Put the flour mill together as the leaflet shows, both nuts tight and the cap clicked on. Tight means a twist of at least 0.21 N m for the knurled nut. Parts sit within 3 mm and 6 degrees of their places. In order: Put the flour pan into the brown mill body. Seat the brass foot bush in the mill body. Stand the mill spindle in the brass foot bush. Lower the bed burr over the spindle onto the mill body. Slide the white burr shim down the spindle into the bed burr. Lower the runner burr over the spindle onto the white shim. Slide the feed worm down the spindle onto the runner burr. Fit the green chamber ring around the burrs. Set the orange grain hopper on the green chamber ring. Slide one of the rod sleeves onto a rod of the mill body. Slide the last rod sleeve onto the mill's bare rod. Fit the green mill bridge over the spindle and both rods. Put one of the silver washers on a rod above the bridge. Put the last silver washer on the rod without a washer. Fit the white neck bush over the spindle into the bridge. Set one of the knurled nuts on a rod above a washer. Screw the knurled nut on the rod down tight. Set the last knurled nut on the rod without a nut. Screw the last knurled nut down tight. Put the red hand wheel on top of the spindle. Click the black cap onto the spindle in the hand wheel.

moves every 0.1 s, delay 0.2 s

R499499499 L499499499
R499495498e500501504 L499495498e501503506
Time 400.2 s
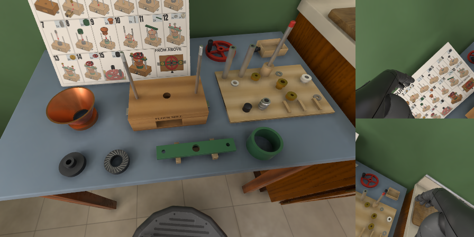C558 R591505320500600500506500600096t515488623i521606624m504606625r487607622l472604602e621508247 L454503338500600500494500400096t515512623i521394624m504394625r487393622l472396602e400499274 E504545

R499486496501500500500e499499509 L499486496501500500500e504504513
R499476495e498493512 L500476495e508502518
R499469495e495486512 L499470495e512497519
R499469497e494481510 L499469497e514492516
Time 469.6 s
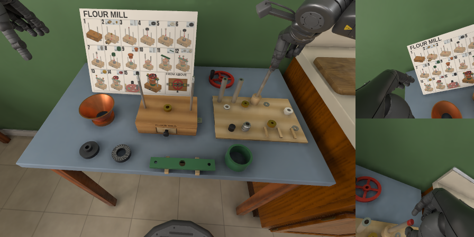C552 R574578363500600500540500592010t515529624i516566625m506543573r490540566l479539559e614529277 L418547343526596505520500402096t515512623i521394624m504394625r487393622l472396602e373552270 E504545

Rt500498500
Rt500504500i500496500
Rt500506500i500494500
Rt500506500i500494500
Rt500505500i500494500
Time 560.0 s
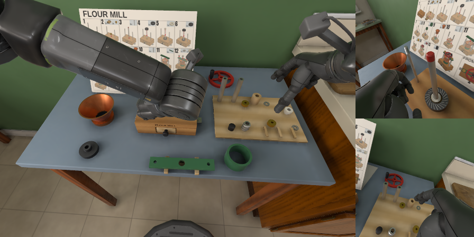C552 R562572327475597508532500595096t515488623i524606624m506607625r490540566l478539559e630530252 L487595331515593535592500461019t517477606i517430608m507456574r490460566l478461559e433520306 E504545

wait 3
Lt500501502i499499502
Lt501505509i498492510
Lt502518516i497479516
Lt499527515i499473513
Lt500528507i501479505
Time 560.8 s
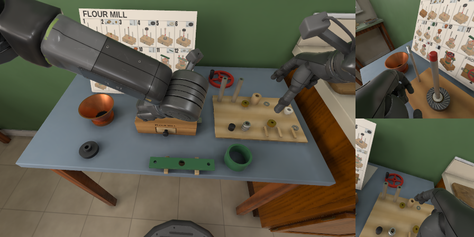C552 R562572327475597508532500595096t515488623i524606624m506607625r490540566l478539559e630530252 L487595331514593535592500462026t517480613i515423616m507456574r490460566l478461559e433520306 E504545

Lt498518500
Lt498508499i500494499
Li500496499
hold
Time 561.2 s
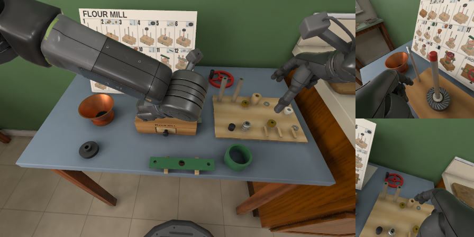C552 R562572327475597508532500595096t515488623i524606624m506607625r490540566l478539559e630530252 L487595331514593534592500462068t517510624i515398625m507456574r490460566l478461559e433520306 E504545

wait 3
L493500497500498500500t500493501i500503501
L486501494500494500500t500487502i500509502
L474503490501489500500t500492501i500511502e489496497
L465505487501486500500t500495500i500507500e488488493
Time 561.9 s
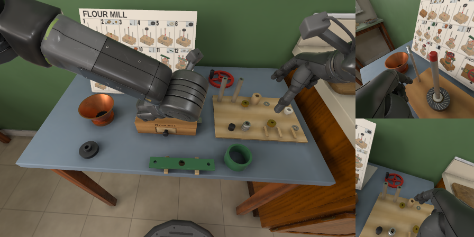C552 R562572327475597508532500595096t515488623i524606624m506607625r490540566l478539559e630530251 L486595330513593535593500463067t515508624i515396624m507456574r490460566l478461559e432520306 E504545

L457506485501482500500t500497500i500504500e482488492
L453507483501480500500t500497500i500503500
L450507483501479500500t500496500i500504500
L450507483501479500500t500499500i500501500
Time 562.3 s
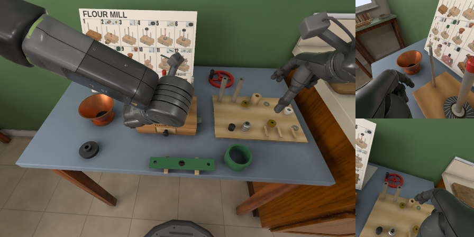C552 R562572327475597509532500595096t515488623i524606624m506607625r490540566l478539559e630530252 L472597326507592538598500481053t515500625i515406625m507456574r490460566l478461559e426518303 E504545

L450507483500479500500t500497500i500503500
L451507483500479500500t500501500i500499500
L451507483501480500500e467506487
L451508483501479500500t500501500e466505485
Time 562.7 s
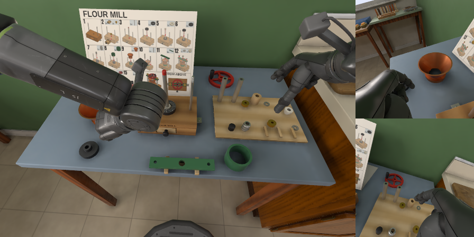C552 R562572327475597508532500595096t515488623i524606624m506607625r490540566l478539559e630530251 L454600320497592539600500508049t515497625i515410626m507456574r490460566l478461559e413520300 E504545

L452507483501480500500
L456508484500481500500
L466512488500486501500
L478516493500490501500
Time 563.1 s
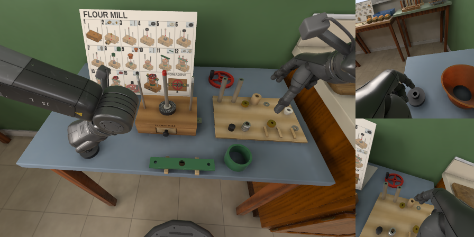C552 R562573327475597508532500595096t515488623i524606624m506607625r490540566l478539559e630530252 L436603314487592538594499534051t515498625i515408626m507456574r490460566l478461559e400523294 E504545

L490517496
L496514498e497513503
L500508499e498512503
Le497507501
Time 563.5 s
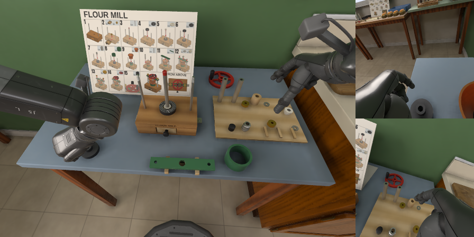C552 R562573327475597508532500595096t515488623i524606624m506607625r490540566l478539559e630530252 L428608312482591536589500545051t515498625i515408626m507456574r490460566l478461559e397527293 E504545

hold
hold
hold
hold
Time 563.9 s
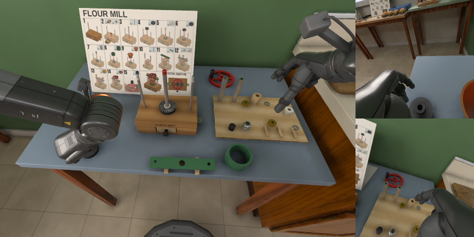C552 R562572327475597509532500595096t515488623i524606624m506607625r490540566l478539559e630530251 L428610311482591536589500545051t515498625i515408626m507456574r490460566l478461559e396529293 E504545

hold
L500500499
L501500499
hold
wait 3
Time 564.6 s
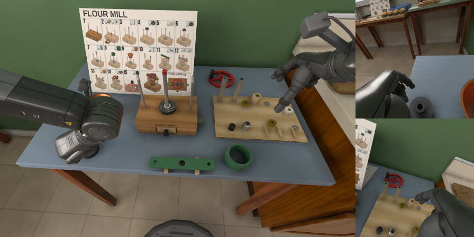C552 R562572327475597508532500595096t515488623i524606624m506607625r490540566l478539559e630530252 L428610311482591536590500545051t515498625i515408626m507456574r490460566l478461559e397529294 E504545

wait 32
L499504500
L499509500
L499515500t500494500i500506500r500500499
L499517499t500499500i500502500r500500501
L499515499t500498500i500503500r500500501
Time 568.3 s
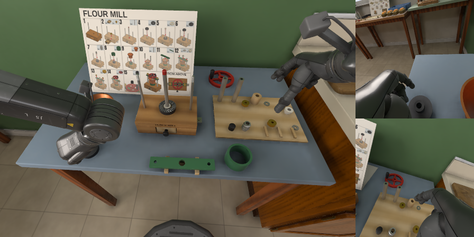C552 R562572327475597508532500595096t515488623i524606624m506607625r490540566l478539559e630530252 L428613311482591536589500545050t515498625i515409626m507456574r490460566l478461559e397530294 E504545

L499512499t500489500i500511500m500500498r500500498l501500499
Lt500498500i500502500m500500501r500500499l501500500
Lt500490500i500509500m500500499r500500498l500500499
Lt500505500i500494500m500500501r500500501l500500501
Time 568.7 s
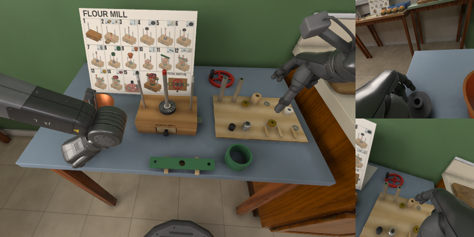C552 R562572327475597508532500595096t515488623i524606624m506607625r490540566l478539559e630530251 L428618312482591536590500545038t515490625i515418626m507456573r490460565l479461559e398534296 E504545

Lt500503500i500504500
Lt500497499i500506499
Lt500485499i501516498m500500498r500500498l500500498
Lt501477497i502521496m500500497r500500497l501500497
Lt501477497i502522496m500500497r500500497
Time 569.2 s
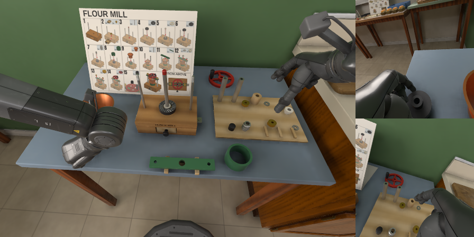C552 R562572327475597508532500595096t515488623i524606624m506607625r490540566l478539559e630530252 L428618311482591536590500545038t515491625i515420626m507456574r490460566l479461559e398534296 E504545

L500499499t501475496i502524495m500500497r500500497l501499497
Lm500500497r500500497
Lt502476496m500500497r500500497l500500498
Lm500500497r500500497l500500498
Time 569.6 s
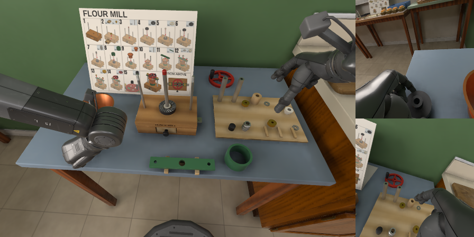C552 R562572327475597508532500595096t515488623i524606624m506607625r490540566l478539559e630530251 L428619311482591536590500545035t515488624i515422625m507456570r490460562l479460555e398534296 E504545

hold
Lm500500497r500499497l500499498
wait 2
Lm500499498r499499499l500499499
hold
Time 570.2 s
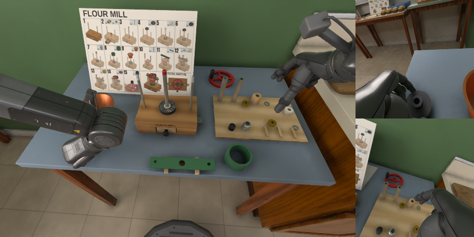C552 R562572327475597508532500595096t515488623i524606624m506607625r490540566l478539559e630530251 L428619311482591536590500545034t515488624i514422625m507456564r490459557l479459552e398534296 E504545

hold
Lt501476496r500498499
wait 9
L500492499
L501484500501501500500
L505473502501504500500e501480494
L511466505500507500500e504476495
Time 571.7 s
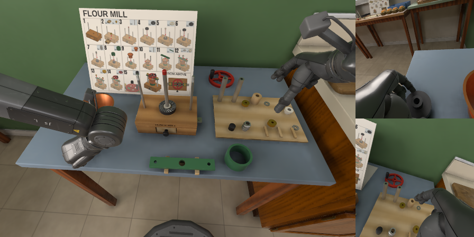C552 R562572327475597508532500595096t515488623i524606624m506607625r490540566l478539559e630530251 L428617311482591536590500545035t514488624i514422625m507455563r490457556l478458551e398534296 E504545

L521458510500512500500
L528456513500517500500
L533451517501520500500
L534451516500520500500
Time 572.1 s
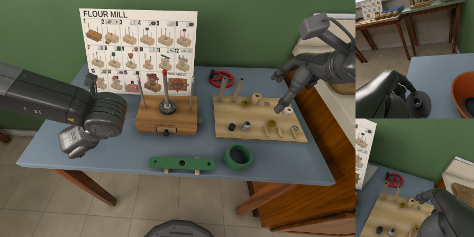C552 R562572327475597508532500595096t515488623i524606624m506607625r490540566l478539559e630530252 L433605314486591538594500535035t514488624i514422625m507455563r490457556l478458551e399526295 E504545

L533451516500520500500e517464491
L534451517500521500500e519459487
L535452518501521500500e518464487
L537456519501521500500e516475491
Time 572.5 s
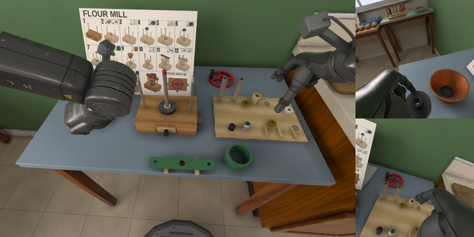C552 R562572327475597508532500595096t515488623i524606624m506607625r490540566l478539559e630530251 L446587321496591540600500509035t514488624i514422625m507455563r490457556l478458551e404515293 E504545

L539461520500520500500e515483496
L541465521500520500500e517486499
L545469523500520499500e520489502
L547473524501521499500
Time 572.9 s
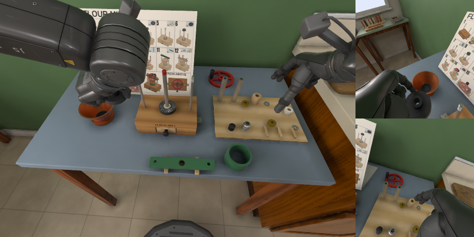C552 R562572327475597508532500595096t515488623i524606624m506607625r490540566l478539559e630530252 L461572328507591540598500482035t514488624i514422625m507455563r490457556l478458551e411504289 E504545

L547477524501520499500
L545480524501519500500
L538486520501516500500
L530492515501512500500
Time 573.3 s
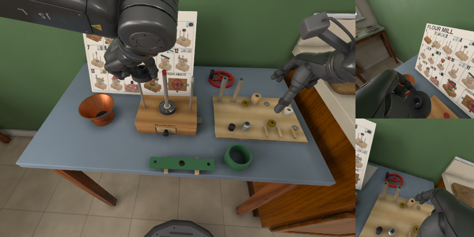C552 R562572327475597508532500595096t515488623i524606624m506607625r490540566l478539559e630530252 L479562338517591537590500457035t514488624i514422625m507455563r490457556l478458551e419501291 E504545

L516500508501507499500
L507506503
L500506500500501499500
hold
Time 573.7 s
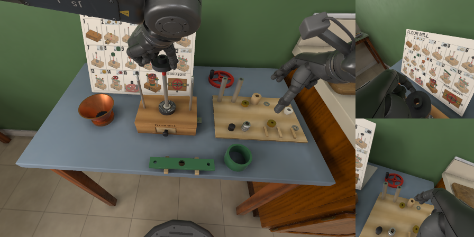C552 R562572327475597508532500595096t515488623i524606624m506607625r490540566l478539559e630530251 L489561343522591534583500445035t514488624i514422625m507455563r490457556l478458551e425502294 E504545

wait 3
L498499499
L497499498
hold
hold
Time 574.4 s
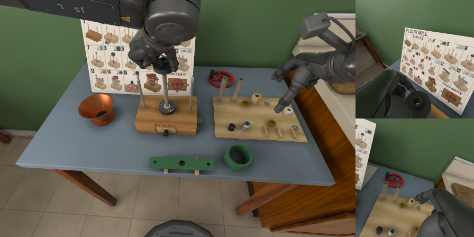C552 R562572327475597508532500595096t515488623i524606624m506607625r490540566l478539559e630530251 L490562343523591534583500445035t514488624i514422625m507455563r490457556l478458551e426503294 E504545

hold
L499498499
hold
hold
hold
hold
L499498499
hold
hold
Lt503477496
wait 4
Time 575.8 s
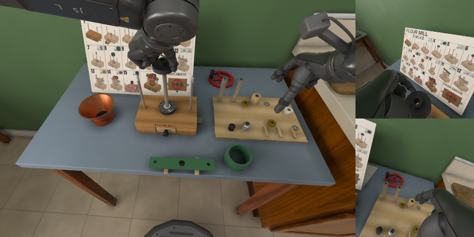C552 R562572327475597508532500595096t515488623i524606624m506607625r490540566l478539559e630530251 L489562343523591534583500445035t514488624i514422625m507455563r490457556l478458551e425503294 E504545

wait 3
L499500500501500500500
L499502500
L499504500501500499500
L499504500501500499500
L499503500
L499503500
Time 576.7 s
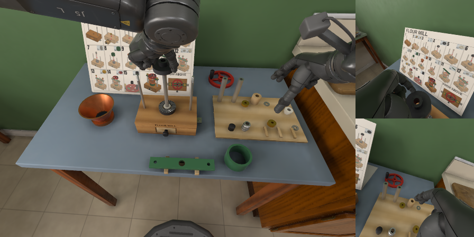C552 R562572327475597508532500595096t515488623i524606624m506607625r490540566l478539559e630530251 L490563343523591535583500445035t514488624i514422625m507455563r490457556l478458551e425504295 E504545

L499503499
L498504499
L499504499
L499504499
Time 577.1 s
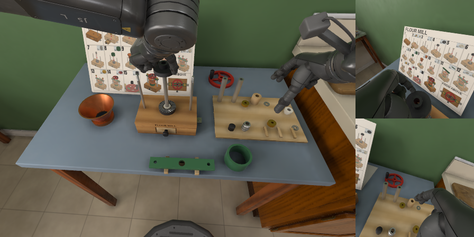C552 R562572327475597508532500595096t515488623i524606624m506607625r490540566l478539559e630530251 L490565344523591535583500445035t514488624i514422625m507455563r490457556l478458551e425504295 E504545

L499504498
L499504498
L499504499
L499503499
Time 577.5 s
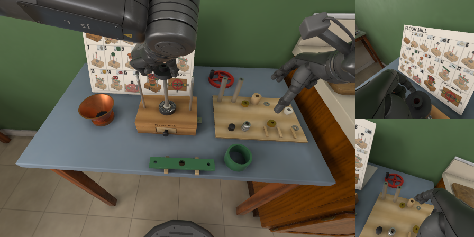C552 R562572327475597508532500595096t515488623i524606624m506607625r490540566l478539559e630530251 L490567344523591535583500445035t514488624i514422625m507455563r490457556l478458551e426505296 E504545

hold
hold
hold
hold
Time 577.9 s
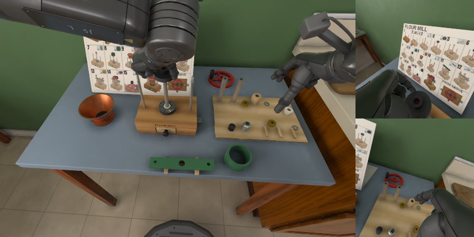C552 R562572327475597508532500595096t515488623i524606624m506607625r490540566l478539559e630530251 L490569344523591535583500445035t514488624i514422625m507455563r490457556l478458551e426506297 E504545

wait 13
L499505499e502499500
L499513499
L499521499
L499525499
L498527499
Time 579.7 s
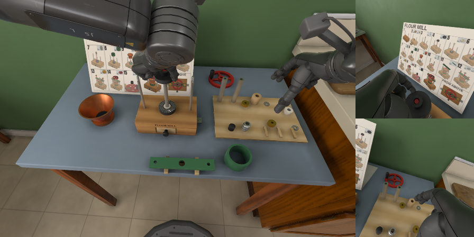C552 R562572327475597509532500595096t515488623i524606624m506607625r490540566l478539559e630530252 L490572344523591535583500445035t514488624i514422625m507455563r490457556l478458551e427507298 E504545

L498528498
L499528498
L499528499
L499528499
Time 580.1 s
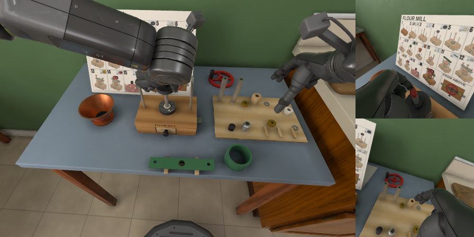C552 R562572327475597508532500595096t515488623i524606624m506607625r490540566l478539559e630530251 L489582344523591535583500445035t514488624i514422625m507455563r490457556l478458551e428511300 E504545

L499526499
L499523498
L499518499
L498513499
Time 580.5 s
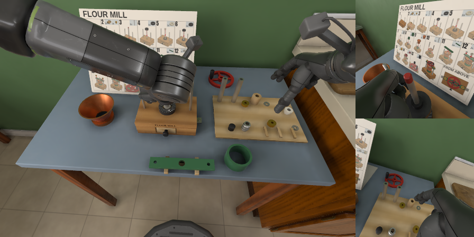C552 R562572327475597508532500595096t515488623i524606624m506607625r490540566l478539559e630530251 L489593344523591535583500445035t514488624i514422625m507455563r490457556l478458551e430517304 E504545

L498509499
L499504499
L499501499
hold
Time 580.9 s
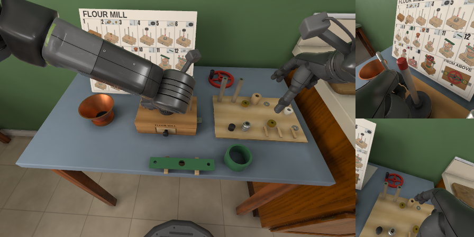C552 R562572327475597508532500595096t515488623i524606624m506607625r490540566l478539559e630530251 L489599344523591535583500445035t514488624i514422625m507455563r490457556l478458551e431520306 E504545

hold
hold
hold
hold
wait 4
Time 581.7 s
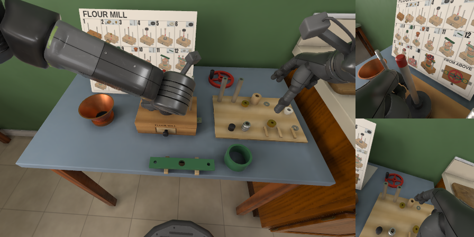C552 R562572327475597508532500595096t515488623i524606624m506607625r490540566l478539559e630530251 L489600344523591535583500445035t514488624i514422625m507455563r490457556l478458551e431521306 E504545

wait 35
Rt500509501i500497501m500496500 L499499499t501484499i502516498
Rt500515501i500491501m500490500 Lt500496500i500504500
Rt499516501i500487501m500487500 Lt500501500i500499500
Rt499514500i500489500m500487500 Lt500501500i500499500
Rt500514500i500490499m500488500 Lt500502500i500498500
Rt500513500i500489500m500488500 Lt500502500i500498500
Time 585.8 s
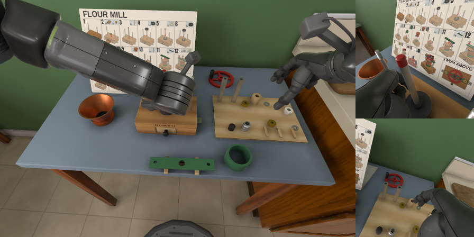C552 R562572327475597508532500595079t515502624i523596626m506597625r490540566l478539559e630530251 L489600344523591535583500445037t514490624i514420625m507455563r490457556l478458551e431521306 E504545

Rt500507500i500488500m500488500 Lt500505500i500494500m500501503r500501502l500501501
Rt500504500i500489500m500489500 Lt501503500i501495500m500501507r500503503l500501503
Rt500502500i500495500m500495500 Lt501501500m500502507r500501505l500501503
Rt500499500i500499500m501500500 Lm500500506r500501503l501502506
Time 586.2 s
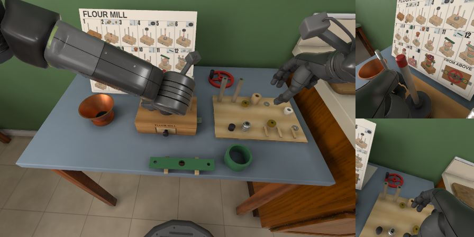C552 R562572327475597508532500595049t515517624i523582625m506581625r490540566l478539559e630530251 L489600344523591535583500445042t514493624i514417625m507455563r490457556l478459551e431521306 E504545

Rt500504500i500498500m500498500r500500499l500500499 Lm500500505r500500502l501501504
Rt500501500m500498500r499500500l500500501 Lr500500502l501501504
Rt500503500r500500499l501500500 Lr500500502
Rt500499500r500500501l501500501 Lr500500502
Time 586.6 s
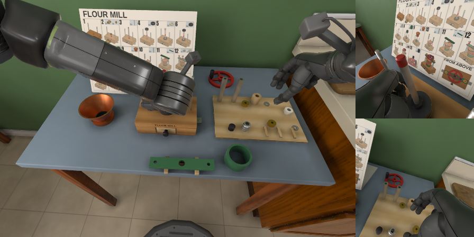C552 R562572327475597508532500595041t515519624i523575625m507575625r490540566l478539559e630530251 L489600344523591535583500445044t515494624i515414625m507457573r490459561l479461557e431521306 E504545

Lr500500502l500500501
Rt500499500 Lr500500502
Lr500500502
hold
L499497499r500501501
L499490499
L499481499e499487494
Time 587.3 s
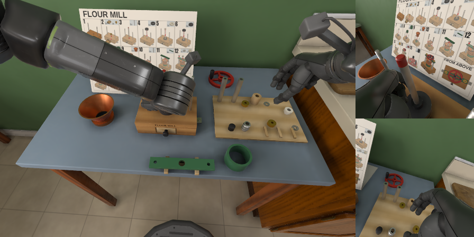C552 R562572327475597508532500595040t515519624i523574625m506574625r490540567l479539560e630530251 L489600344523591535583500445044t515494624i515414625m507457574r490459565l479461560e431521306 E504545

L499469499
L499460499
L499455499
L498455499
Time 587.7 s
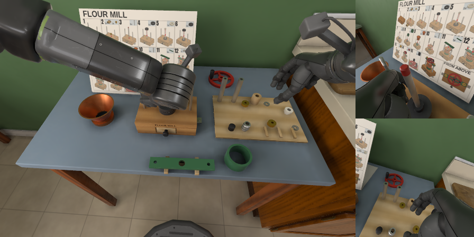C552 R562572327475597508532500595040t515519624i523574625m506574625r490540567l479539560e630530251 L489594344523591535583500445044t515494624i515414625m507457574r490460566l479461560e430517304 E504545

L494457499500502500500
R499501500 L486460499499504501500
R497507500500498501500 L472463497498509502500
R495518502501495502500 L460467496498513502500
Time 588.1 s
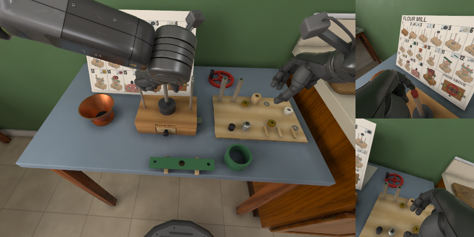C552 R562572327475597508532500595040t515519624i523574625m506574625r490540567l479539560e630530251 L489578344524591535583500444044t515494624i515414625m507457574r490460566l479461560e426509299 E504545

R493532504501491504500 L450473495498517502500e436500466
R492544506501487505500 L446482494498517502500e435508463
R492552508501485507500 L444492494498517503500
R492552508502486507500 L443500494498517504500
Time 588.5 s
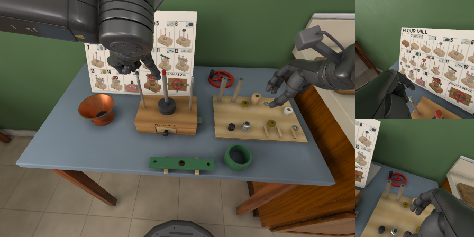C552 R561579328472596508526500596040t515519624i523574625m506574625r490540567l479539560e631533252 L476565342526592529574501432044t515494624i515413625m507457574r490460566l479461560e408506289 E504545

R494547506501490505500 L442506494498518504500
R495537503501493503500 L442509494498518504500
R497527501e500507504 L441510494498517503500
R499517499e499503503 L441510494498517503500
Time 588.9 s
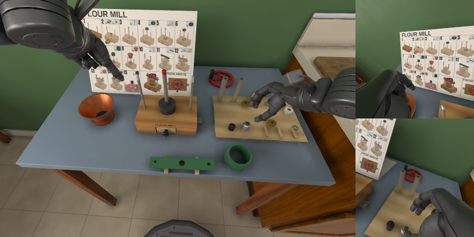C552 R558598331464593503509500600040t515519624i523574625m506574625r490540567l479539560e632542252 L455564340528594520556501417044t515494624i515413625m507457574r490460566l479461560e385515274 E504545

R500508499 L443510493498517504500
L448509494499516504500
L455508495499514503500
L464506496499511502500
